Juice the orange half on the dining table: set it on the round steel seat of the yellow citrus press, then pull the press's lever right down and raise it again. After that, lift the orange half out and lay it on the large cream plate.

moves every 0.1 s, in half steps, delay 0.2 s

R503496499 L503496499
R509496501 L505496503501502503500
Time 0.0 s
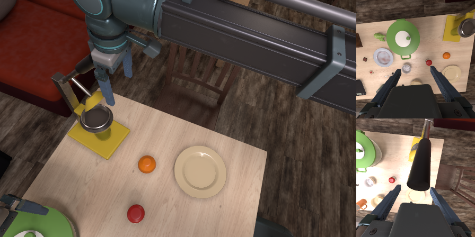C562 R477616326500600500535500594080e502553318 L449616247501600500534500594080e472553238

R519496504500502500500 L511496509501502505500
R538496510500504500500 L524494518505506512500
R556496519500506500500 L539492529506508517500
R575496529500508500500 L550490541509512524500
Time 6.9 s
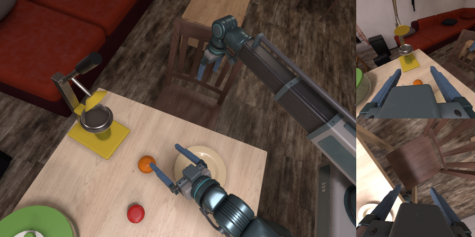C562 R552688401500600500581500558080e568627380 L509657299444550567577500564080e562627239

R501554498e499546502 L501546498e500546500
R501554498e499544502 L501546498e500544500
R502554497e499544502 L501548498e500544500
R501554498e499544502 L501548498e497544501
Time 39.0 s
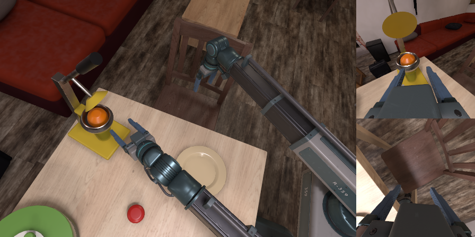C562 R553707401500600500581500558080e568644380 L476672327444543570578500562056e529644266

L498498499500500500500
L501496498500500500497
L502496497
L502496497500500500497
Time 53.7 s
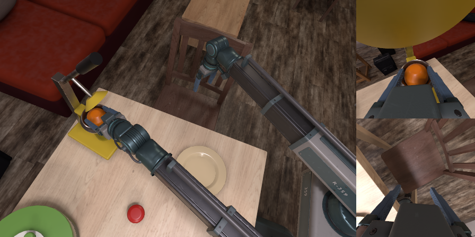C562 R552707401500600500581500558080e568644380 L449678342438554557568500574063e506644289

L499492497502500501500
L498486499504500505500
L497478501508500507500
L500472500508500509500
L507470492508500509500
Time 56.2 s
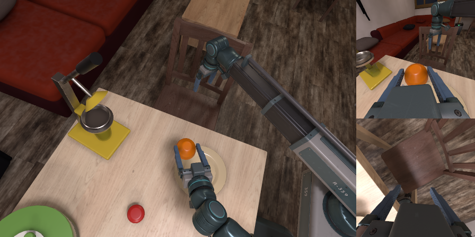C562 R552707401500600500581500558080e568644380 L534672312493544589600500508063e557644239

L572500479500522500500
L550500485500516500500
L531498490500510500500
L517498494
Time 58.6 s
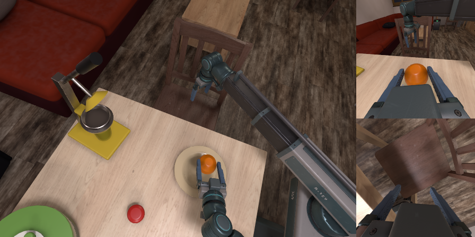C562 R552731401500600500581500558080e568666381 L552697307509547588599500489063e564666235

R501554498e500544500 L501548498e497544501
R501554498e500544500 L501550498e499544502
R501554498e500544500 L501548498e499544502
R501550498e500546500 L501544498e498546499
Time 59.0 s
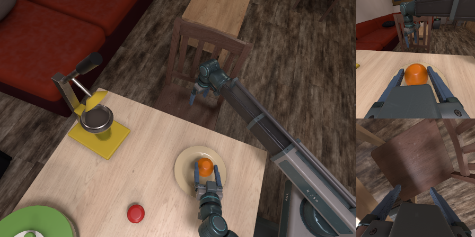C562 R552741401500600500581500558080e568676381 L552707307509547588599500489063e564676235

R501542498e500544500 L501534498e499544497
R501530498e500532500 L502524497e499532497
hold
L501498498
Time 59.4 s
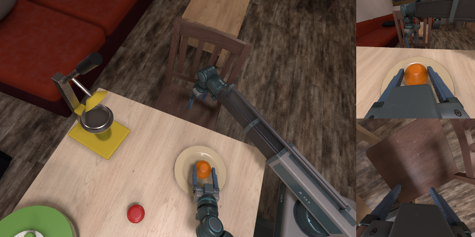C562 R552749401500600500581500558080e568685380 L552714307509545589599500489063e564685234

hold
hold
hold
L501502498497500501500
L501508498496500500500
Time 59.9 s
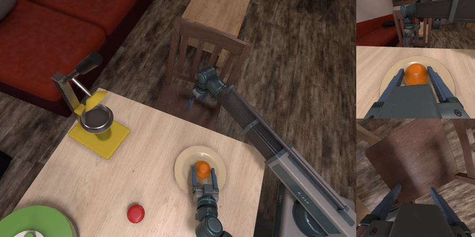C562 R552748401500600500581500558080e568686381 L551714307509545589599500489063e564686234

L501518498490500501500
L501524498486500501500
L501524498486500501500
L501518498488500500500
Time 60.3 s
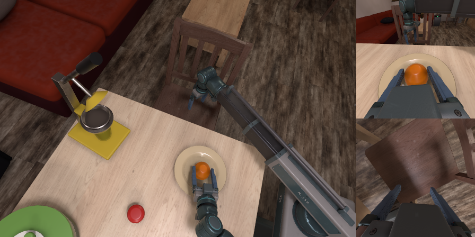C562 R552748401500600500581500558080e568686381 L552719307509553585599500489063e564686236

L501512498493500500500
L501506498496502500517
hold
L501500498499500502500
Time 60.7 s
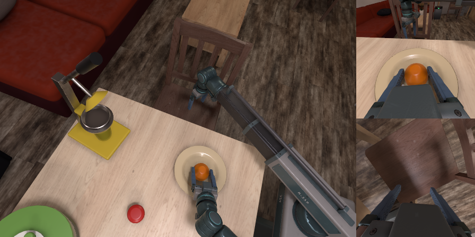C562 R552748401500600500581500558080e568686380 L552721307509557582599500489063e563686238

hold
hold
hold
hold
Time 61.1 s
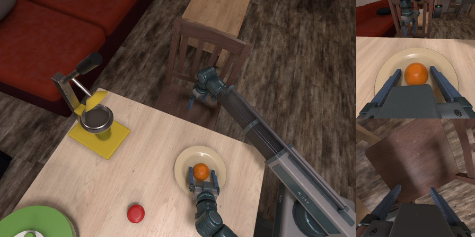C562 R552748401500600500581500558080e568686381 L552722307509557582599500489080e564686238

hold
L501490498505500499500
L500480496510500499500
L498466487517500498500
L494452483524500498500
L484438479532500497500
L474428481534500497500
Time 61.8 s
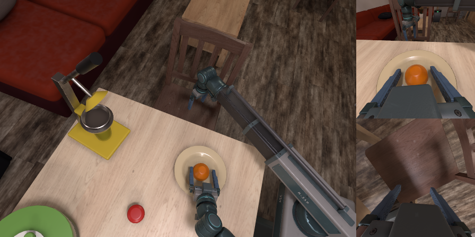C562 R552748401500600500581500558080e568686381 L551715305510547588599500489080e563686233

L471430479534500497500
L474438478529500498500
L481454480522500499500
L489470487513500498500
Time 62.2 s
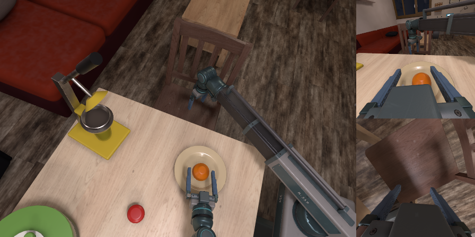C562 R552748401500600500581500558080e568686381 L545702301511526596599500489080e559686226

L495484493507500500500
L499492497
hold
hold
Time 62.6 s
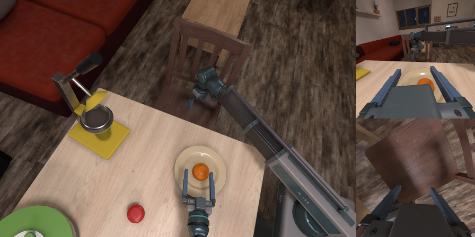C562 R552748401500600500581500558080e568686381 L543698299511520597599500489080e557686224

hold
hold
hold
hold
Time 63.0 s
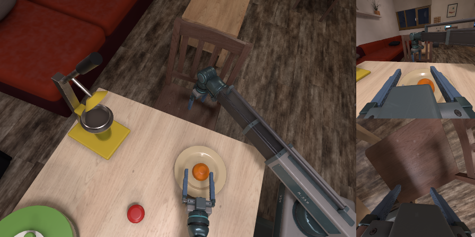C562 R552748401500600500581500558080e568686380 L543698299511520597599500489080e557686224

hold
hold
hold
hold
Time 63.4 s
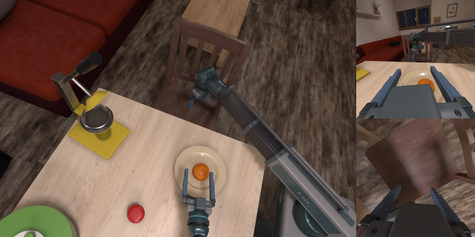C562 R552748401500600500581500558080e568686380 L543698299511520597599500489080e557686224

done
